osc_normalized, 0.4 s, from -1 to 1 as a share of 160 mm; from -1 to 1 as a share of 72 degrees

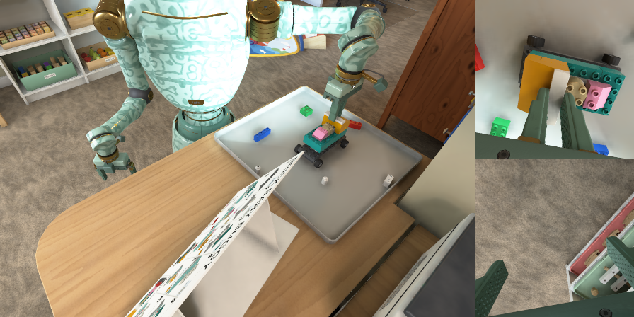R 371 -294 558, 0 0 -100, 0 100 0, 110. L 399 448 912, 1 1 -100, 67 -74 0, 15. Base. Camera 1057 169 1440, -67 0 -74, -2 100 1

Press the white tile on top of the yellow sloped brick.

[0.000, 0.000, 0.000, 0.000, 0.000, 0.000, -1.00, 0.000, 0.004, 0.052, 0.002, 0.000, -0.001, 0.55, 0.000, 0.000, 0.000]
